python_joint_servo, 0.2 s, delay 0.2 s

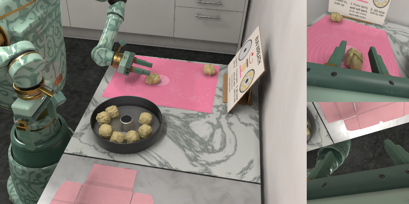R joints 16 114 -4 122 144 -99 58, 342 -418 308, 0 0 -100, 0 -100 0, 110. L joints 63 50 -121 121 -4 -112 -23, 441 244 70, 97 9 -21, 9 -100 0, 49. Torso joints 333. Base. Camera 794 -999 964, -20 74 -64, 97 26 0
right.servo_j([0.275, 1.997, -0.062, 2.122, 2.512, -1.721, 1.004])
right.gripper.move(0.110)
left.servo_j([1.094, 0.876, -2.104, 2.117, -0.075, -1.949, -0.401])
left.gripper.move(0.049)
torso.move(0.333)
base.move(0.000, 0.000, 0.000)

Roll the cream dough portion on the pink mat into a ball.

right.servo_j([0.274, 1.997, -0.061, 2.121, 2.512, -1.721, 1.004])
left.servo_j([1.093, 0.866, -2.103, 2.097, -0.076, -1.939, -0.398])
left.gripper.move(0.030)
